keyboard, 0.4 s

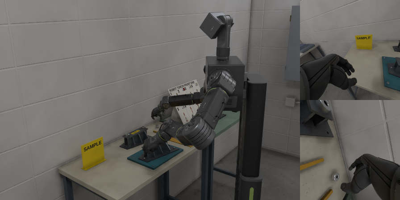R 33 786 2098, 17 89 43, -93 0 36, 26, tips 13 13 104, 12 66 105, 5 37 62, -8 33 56, -18 33 50. L -14 680 1369, -1 89 45, 100 -1 5, 14, tips 13 -26 104, 20 -52 105, 5 -52 105, -9 -33 56, -18 -33 50. Base. Camera 870, -1 29 96, 100 3 0

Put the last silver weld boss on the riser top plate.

R> a1 f23 w9 e2
